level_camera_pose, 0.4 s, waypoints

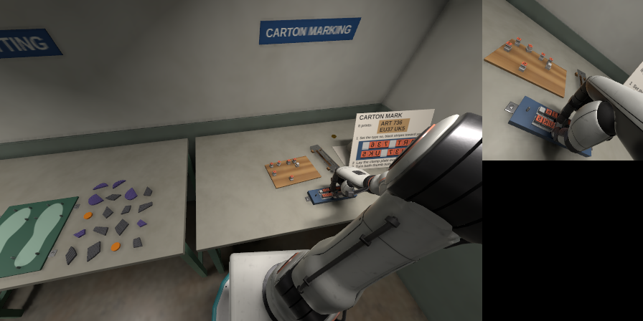R 431 674 421, 0 100 4, -6 -4 100, 0, tips 22 50 177, 24 80 178, 9 64 89, -14 61 79, -31 60 72. Base. Camera 729, 0 74 67, 100 0 0
R608669355500600504494496600000t500500500i500500500m500500500r500500500l500500500 B500500500

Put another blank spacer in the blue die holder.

R609669355500600504494496600000t501509498i501491497l501500500
